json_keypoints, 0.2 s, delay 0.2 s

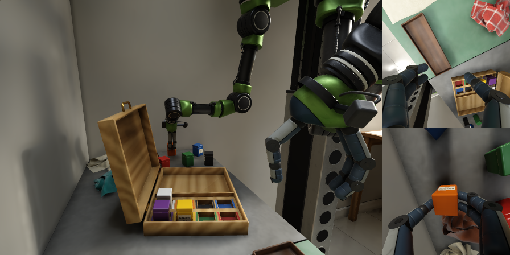R 481 -294 77, 0 -17 -98, 4 98 -17, 40, tips 0 -29 145, 12 28 146, -12 28 146. L 397 489 255, 8 -5 -100, 86 -49 9, 69, tips 0 43 145, 12 -42 146, -12 -43 146. Base. Camera 639 715 399, -25 -94 -22, -97 26 0
{"right": {"points": [481.6, -273.5, 194.8, 479.7, -323.6, 81.7, 482.4, -264.9, 71.4], "thumb": [0.0, -29.0, 144.6], "index": [11.5, 28.0, 146.5], "middle": [-11.5, 27.7, 146.5]}, "left": {"points": [387.0, 494.6, 374.2, 434.9, 467.0, 258.8, 358.3, 510.8, 250.6], "thumb": [0.0, 43.4, 145.1], "index": [11.5, -42.1, 146.2], "middle": [-11.5, -42.7, 146.3]}, "base": [0.0, 0.0, 0.000]}

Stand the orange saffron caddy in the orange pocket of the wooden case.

{"right": {"points": [466.5, -209.9, 260.7, 473.6, -251.5, 146.2, 465.9, -207.9, 138.7], "thumb": [0.0, -19.1, 142.3], "index": [11.5, 18.9, 144.5], "middle": [-11.5, 18.6, 144.5]}, "left": {"points": [386.8, 494.7, 374.2, 435.0, 467.0, 258.9, 357.8, 511.1, 250.6], "thumb": [0.0, 43.7, 145.1], "middle": [-11.5, -43.2, 146.3]}, "base": [0.1, 0.0, 0.000]}
